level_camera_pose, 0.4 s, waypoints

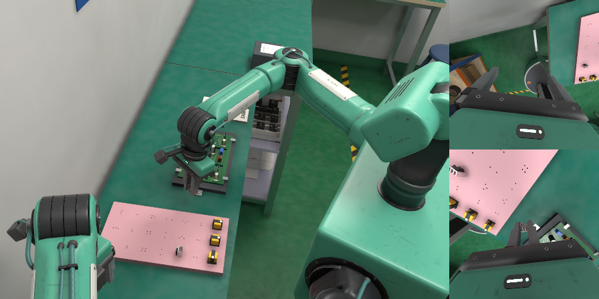R 4 838 807, 0 100 -1, -67 0 74, 15. L -160 691 386, 0 100 0, 49 0 87, 110. Camera 915, 7 65 76, 99 -11 0
R501709452500600499433500574015 L460673346500600500549500587110

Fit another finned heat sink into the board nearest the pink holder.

R504709480500600501496499600000
